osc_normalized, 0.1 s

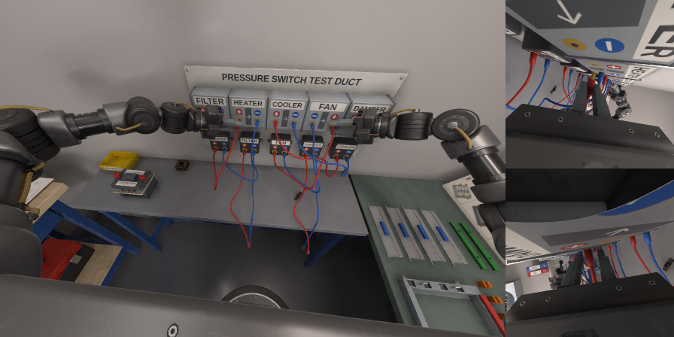R 665 -232 1171, 44 81 -38, 0 -42 -91, 28. L 638 116 1173, 44 -81 -38, 0 -43 90, 12. Base. Head 6 49. Camera 128 8 1531, 66 7 -75, 10 -100 0

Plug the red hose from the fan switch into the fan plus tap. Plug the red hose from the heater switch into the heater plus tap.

[0.000, 0.000, 0.000, 0.000, 0.000, 0.000, 0.49, 0.012, 0.001, -0.002, 0.000, 0.000, 0.000, 1.00, 0.000, 0.000, 0.000, 0.000, 0.000]
